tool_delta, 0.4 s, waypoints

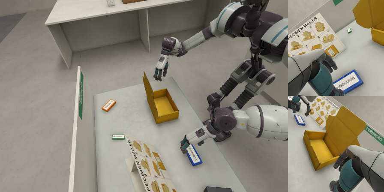R 78 764 955, 0 100 0, -64 0 -77, 42, tips 21 27 153, 30 89 155, 5 89 154. L 201 821 406, 0 100 0, 96 0 28, 69, tips 21 -14 153, 30 -103 155, 6 -103 155. Base. Camera 904, -6 71 70, 100 8 0

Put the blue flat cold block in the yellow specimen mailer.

R500500501500500500500t500500500i500500500 L501500507500499500514t500507500i500493500m500494500 B500500500
